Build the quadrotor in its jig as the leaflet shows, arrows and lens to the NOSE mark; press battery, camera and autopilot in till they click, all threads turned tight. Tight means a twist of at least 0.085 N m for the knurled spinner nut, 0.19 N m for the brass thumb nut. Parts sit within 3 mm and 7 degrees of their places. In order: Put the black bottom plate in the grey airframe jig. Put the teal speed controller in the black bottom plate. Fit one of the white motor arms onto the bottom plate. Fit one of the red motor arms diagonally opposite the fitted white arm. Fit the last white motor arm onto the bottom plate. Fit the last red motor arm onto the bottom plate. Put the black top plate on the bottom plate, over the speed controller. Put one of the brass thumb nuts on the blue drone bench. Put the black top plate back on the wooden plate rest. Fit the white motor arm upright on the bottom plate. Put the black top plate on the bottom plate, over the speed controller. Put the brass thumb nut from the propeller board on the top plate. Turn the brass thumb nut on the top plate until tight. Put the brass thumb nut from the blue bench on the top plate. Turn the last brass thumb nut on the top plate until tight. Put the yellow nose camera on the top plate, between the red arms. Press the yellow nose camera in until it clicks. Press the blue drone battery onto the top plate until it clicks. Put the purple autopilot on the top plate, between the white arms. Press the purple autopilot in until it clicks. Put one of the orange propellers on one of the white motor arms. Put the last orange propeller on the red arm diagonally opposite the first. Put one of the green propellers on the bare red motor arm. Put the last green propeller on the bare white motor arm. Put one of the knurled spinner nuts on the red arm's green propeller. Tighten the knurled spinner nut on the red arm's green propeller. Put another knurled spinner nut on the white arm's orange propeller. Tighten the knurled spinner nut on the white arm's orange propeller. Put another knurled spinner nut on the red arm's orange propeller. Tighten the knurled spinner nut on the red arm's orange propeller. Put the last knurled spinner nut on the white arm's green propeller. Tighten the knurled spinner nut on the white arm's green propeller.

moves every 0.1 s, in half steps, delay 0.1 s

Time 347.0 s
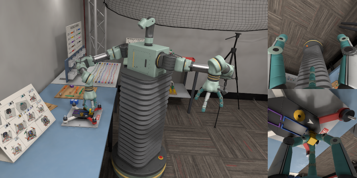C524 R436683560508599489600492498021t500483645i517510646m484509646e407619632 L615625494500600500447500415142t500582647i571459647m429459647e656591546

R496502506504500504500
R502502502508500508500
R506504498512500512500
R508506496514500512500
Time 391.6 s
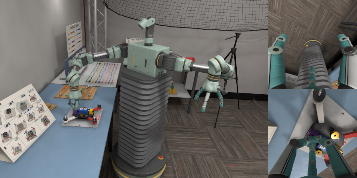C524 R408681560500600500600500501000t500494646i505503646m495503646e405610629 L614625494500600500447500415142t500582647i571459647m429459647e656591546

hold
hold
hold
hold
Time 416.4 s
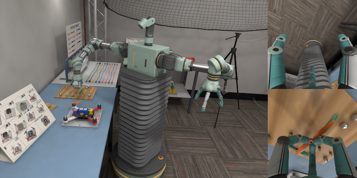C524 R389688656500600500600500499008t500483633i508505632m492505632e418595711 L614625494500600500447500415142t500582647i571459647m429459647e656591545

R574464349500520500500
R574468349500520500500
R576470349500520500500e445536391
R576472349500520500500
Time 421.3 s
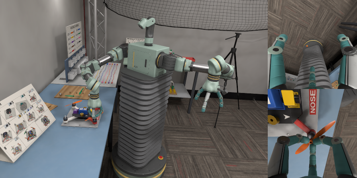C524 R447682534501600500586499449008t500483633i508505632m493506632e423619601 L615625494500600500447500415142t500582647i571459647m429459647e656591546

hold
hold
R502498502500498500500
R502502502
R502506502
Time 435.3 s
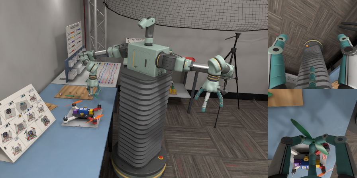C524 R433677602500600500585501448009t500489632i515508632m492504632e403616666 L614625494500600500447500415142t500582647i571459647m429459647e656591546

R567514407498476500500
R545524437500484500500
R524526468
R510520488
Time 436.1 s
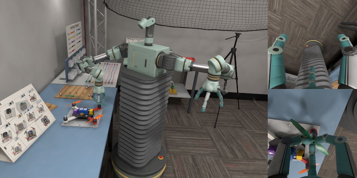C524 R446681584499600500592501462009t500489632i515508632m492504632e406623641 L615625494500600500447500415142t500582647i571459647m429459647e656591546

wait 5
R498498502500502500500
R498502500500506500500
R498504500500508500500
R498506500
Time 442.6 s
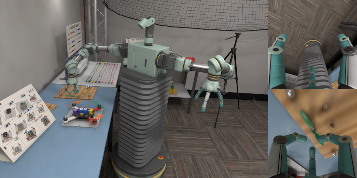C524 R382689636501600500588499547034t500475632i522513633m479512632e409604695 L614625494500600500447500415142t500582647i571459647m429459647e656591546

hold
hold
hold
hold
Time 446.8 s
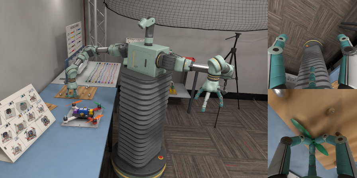C524 R382699637500600500588500548009t500489632i515508632m492504632e409608693 L614625494500600500447500415142t500582647i571459647m429459647e656591546

hold
R500500502t500502499i496498498m503499498
Ri495498498m504499498
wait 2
R500486502
R502472498
R504454482500504500500i496498498m503499498
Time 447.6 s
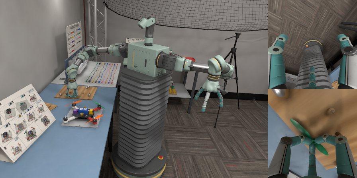C524 R382698637501600500588499548009t500489632i515508632m492504632e409607693 L614625494500600500447500415142t500582647i571459647m429459647e656591546

R506440460498510500500i497498498m502500499
R511434426500520500500t500501499
R515434392500528500500
R520440366500534500500
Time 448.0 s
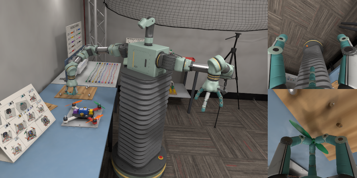C524 R383689628500600500591500540009t500489632i515508632m492505632e407606689 L615624495500600500447500415142t500582647i571459647m429459647e656591546

R522448352500538500500
R522454346500540500500
R524460344500540500500
R524466342500540500500
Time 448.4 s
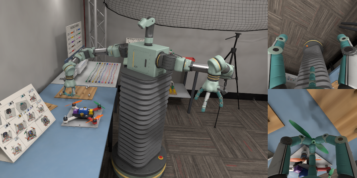C524 R385682607501600500597500523009t500489632i515508632m492505632e404608677 L614625494500600500447500415142t500582647i571459647m429459647e656591545

R524470342500540500500
R524474340500540502500
R524476340500542502500
R524480340500542502500
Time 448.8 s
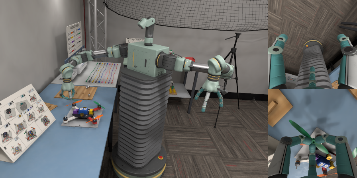C524 R389678579500600500600500499009t500489632i515508632m492505632e402611648 L614625494500600500447500415142t500582647i571459647m429459647e656591546

R524482342498542500500
R524488342498540500500
R524492342498540500500
R524502350500538502500
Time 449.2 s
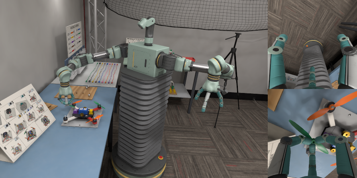C524 R393676554501600500597499477009t500489632i515508632m492505632e408611623 L615625494500600500447500415142t500582647i571459647m429459647e656591546

R522508364500536502500t500502499i496498498m503498498
R517520400500528502500i495498498
R511528434498518502500
R504526468498510502500m504499498
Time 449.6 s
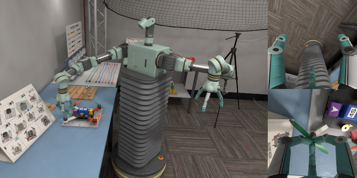C524 R396678536500600500592500462009t500489632i515508632m492504632e417611605 L615625494500600500447500415142t500582647i571459647m429459647e656591546

R502520488i496498498m503499498
Ri497498498m502500499
hold
hold
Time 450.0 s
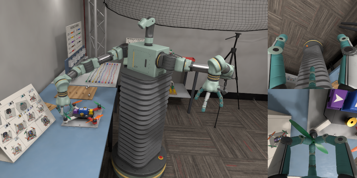C524 R396681534500600500591500459009t500489632i515508632m492504632e422613599 L615625494500600500447500415142t500582647i571459647m429459647e656591546

hold
hold
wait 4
R500496508
hold
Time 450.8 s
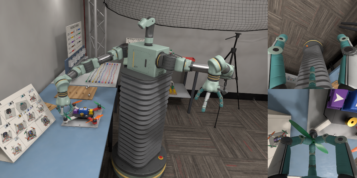C524 R396681533500600500591500459009t500489632i515508632m492504632e422613599 L615625494500600500447500415142t500582647i571459647m429459647e656591546

hold
hold
hold
R500498504500500498500
R500498506494504494500
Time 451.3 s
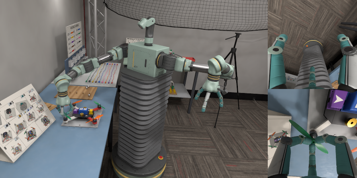C524 R396681534500600500591500459009t500489632i515508632m492504632e422613600 L615625494500600500447500415142t500582647i571459647m429459647e656591546

R498498508488508488500
R498500508488508488500
R498502508
R502504504
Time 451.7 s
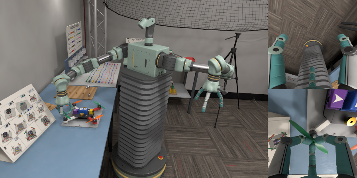C524 R396681534505600495590493456009t500489632i515508632m492504632e420614602 L615625494500600500447500415142t500582647i571459647m429459647e656591546

R502506504
R502508502
R500510504
R500512504
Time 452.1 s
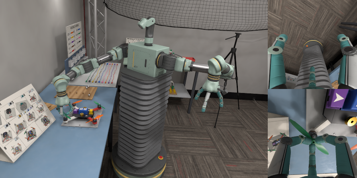C524 R396682534506600494589492456009t500489631i515508632m492504632e420615602 L615625494500600500447500415142t500582647i571459647m429459647e656591546

R500496504t500501500i495497498
Rm502499499
Ri495497497
hold
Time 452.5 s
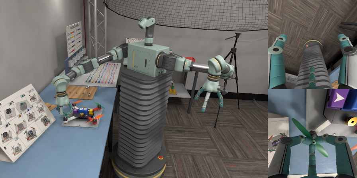C524 R396683534506600494589492456009t500489632i515508632m492504632e420615602 L615625494500600500447500415142t500582647i571459647m429459647e656591546

hold
hold
R502490504i497498498m502500499
R502484504
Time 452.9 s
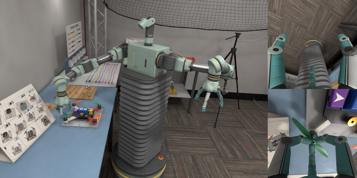C524 R396682534506600494589492456009t500489632i515508632m492504632e420615602 L615625494500600500447500415142t500582647i571459647m429459647e656591546

R502482504
R500484504i496497498
hold
hold
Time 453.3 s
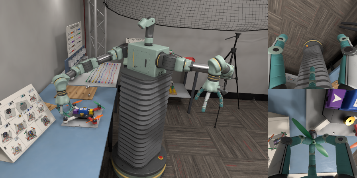C524 R396680534506600494589492456009t500489632i515508632m492504632e420614603 L615625494500600500447500415142t500582647i571459647m429459647e656591546

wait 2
R502498502
R502500500500496500500
R504502498
R504504498498494500500
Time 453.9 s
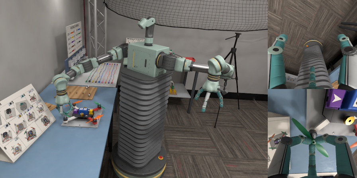C524 R396680534506600494590492457009t500489632i515508632m492504632e420613602 L615625494500600500447500415142t500582647i571459647m429459647e656591546

R502504500
R502508502
R500510504
R502510504
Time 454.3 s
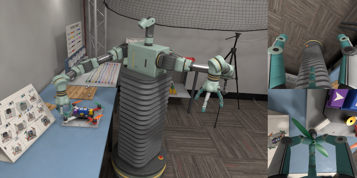C524 R396681534506600494591492459009t500489632i515508632m492504632e421614602 L615625494500600500447500415142t500582647i571459647m429459647e656591546

R502508504
R502508504
R502496504
hold
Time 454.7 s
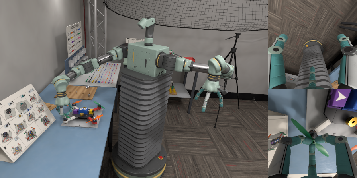C524 R396683534506600494591492459009t500488632i515508632m492504632e421615601 L615625494500600500447500415142t500582647i571459647m429459647e656591546

hold
hold
hold
hold
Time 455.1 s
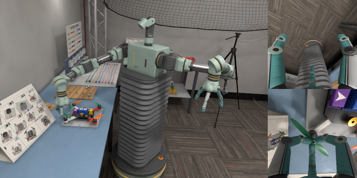C524 R396682534506600494591492459009t500488632i515508632m492504632e421615602 L615625494500600500447500415142t500582647i571459647m429459647e656591546

R502494502
R502490502
R502486502
R500488504
R500490506
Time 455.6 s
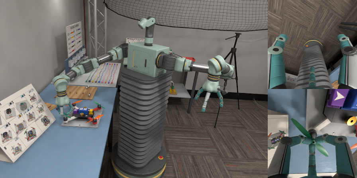C524 R396681533506600494591492459009t500488632i515508632m492504632e421614602 L615625494500600500447500415142t500582647i571459647m429459647e656591546

Rt500502498i497497498m502501499
hold
hold
R500498502512500506500
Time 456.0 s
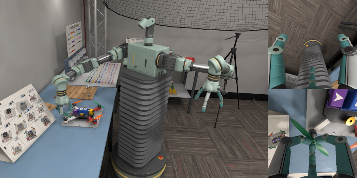C524 R396681534506600494591492459009t500489632i516508632m492505632e420614602 L615625494500600500447500415142t500582647i571459647m429459647e656591546

R500498502524500510500
R500496502526500512500
hold
hold
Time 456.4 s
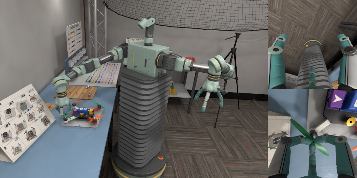C524 R396681534502600504591500458009t500489632i516508632m492505632e425611595 L615625494500600500447500415142t500582647i571459647m429459647e656591546

R500496506504500502500
hold
hold
hold
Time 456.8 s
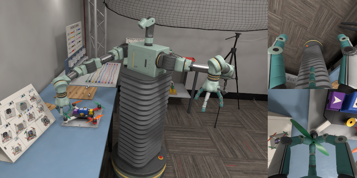C524 R395681534500600507591503458009t500489632i516508632m492505632e429610591 L614625494500600500447500415142t500582647i571459647m429459647e656591546

hold
hold
hold
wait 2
R504498508
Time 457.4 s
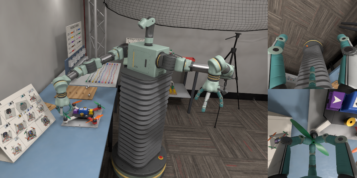C524 R395681534500600507591503458009t500489632i516508632m492505632e429610591 L615625494500600500447500415142t500582647i571459647m429459647e656591546

hold
Rt500502499i496498498m502499498
hold
hold
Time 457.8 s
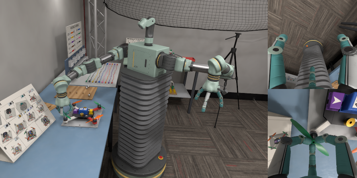C524 R396681534500600507591503458009t500489632i515508632m492504632e428611592 L615625494500600500447500415142t500582647i571459647m429459647e656591546

hold
R502500506498504500500
R502502506498506500500
R502504506
R502504506
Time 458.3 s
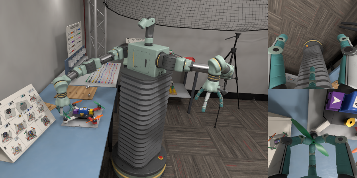C524 R396681534500600506590503456009t500489632i515508632m492504632e427611593 L615625494500600500447500415142t500582647i571459647m429459647e656591546

R502504506
R504506504
R502508504
R504510504
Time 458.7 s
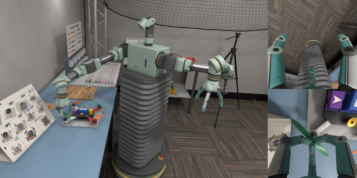C524 R396683534500600506590502456009t500489632i515508632m492504632e428612592 L615625494500600500447500415142t500582647i571459647m429459647e656591546

R502512506
R502512506
R502512506
R502512506
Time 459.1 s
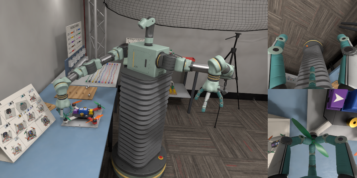C524 R396685534500600506590502456009t500489631i515508632m492504632e429613592 L615625494500600500447500415142t500582647i571459647m429459647e656591546

R502512506
R502512506
Rm502500500
R502502506500500500500
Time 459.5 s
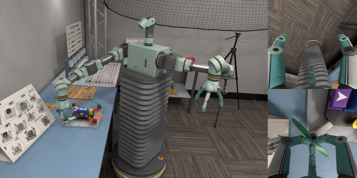C524 R396687534500600506590502456009t500489631i515508632m492504631e431614590 L615625494500600500447500415142t500582647i571459647m429459647e656591546

R502496506m502500500
Ri495497497
hold
hold
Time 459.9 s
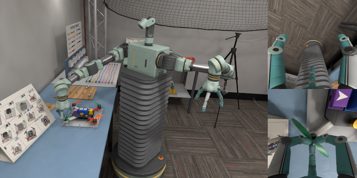C524 R396687534500600506590502456009t500489631i515508632m492504632e431613590 L615625494500600500447500415142t500582647i571459647m429459647e656591546

hold
hold
Ri498498499m501500500
Rt500501500i499500500m501500500
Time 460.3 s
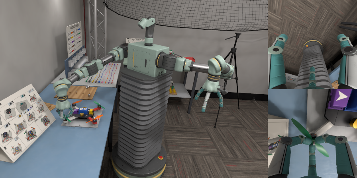C524 R396687534500600506590502456009t500489632i515508632m492504632e431613590 L615625494500600500447500415142t500582647i571459647m429459647e656591546

Rt500498500i501501500m499501500
Rt500497500i502501500m497501500
Rt500496500i503502500m496502500
Rt500492500i506504499m490506500
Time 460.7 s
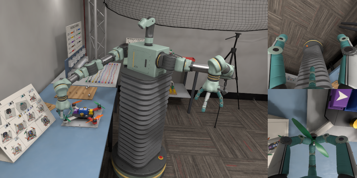C524 R396687534500600506590502456013t500487632i517509632m491504631e431613590 L615625494500600500447500415142t500582647i571459647m429459647e656591546

Rt500491501i507505500m487508501
Rm490506501
Ri501501501
Ri497498500m499501500
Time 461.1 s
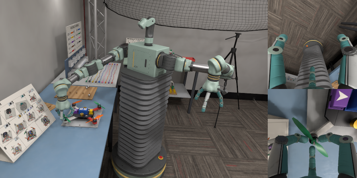C524 R396687534500600506590502456033t500478633i524514632m479511632e431613590 L615625494500600500447500415142t500582647i571459647m429459647e656591546

Rt500499500m501500500
hold
hold
hold
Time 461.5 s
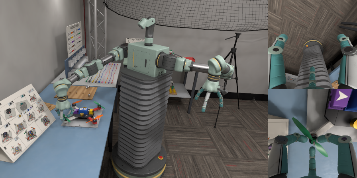C524 R396687534500600506590502456031t500477633i520512632m480512632e431613590 L615625494500600500447500415142t500582647i571459647m429459647e656591546

R502488506
R502474506
R502460506
R502452506
R504458506
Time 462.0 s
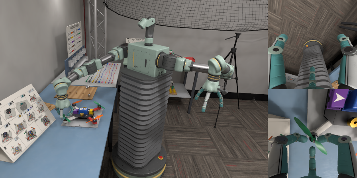C524 R396683534500600506590503456031t500477633i520512632m480512632e428612592 L615625494500600500447500415142t500582647i571459647m429459647e656591546

R502470506
hold
hold
hold
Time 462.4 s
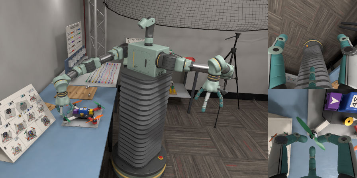C524 R396680534500600506590503456031t500477633i520512632m480512632e426610593 L615625494500600500447500415142t500582647i571459647m429459647e656591546

hold
Rt500498502i501501502m499501502
Rt500487510i511506510m489506510
Rt500468515i529517516m471517516
Rt500454512i541523513m459523513
Rt500458504i536521505m464521505
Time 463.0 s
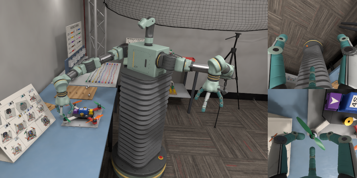C524 R396680534500600506590502456058t500462643i532518643m468518643e426610593 L615625494500600500447500415142t500582647i571459647m429459647e656591546

Rt500474499i523513499m477513499
Rt500487498i512507497m488507497
Rt500495499m495503498
hold
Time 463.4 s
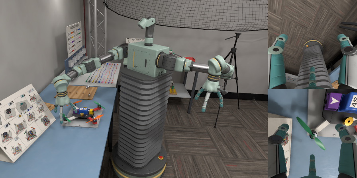C524 R396680534500600506590502456142t500420647i569539648m431539648e426610593 L615625494500600500447500415142t500582647i571459647m429459647e656591546

R502492508t500511500i494497500m506497500
R502484514500496500500t500513500i490494500m510494500
R502474526500490500500t500511500i490494500m510495500
R503470546500478498500t500507499i491495499m509495499
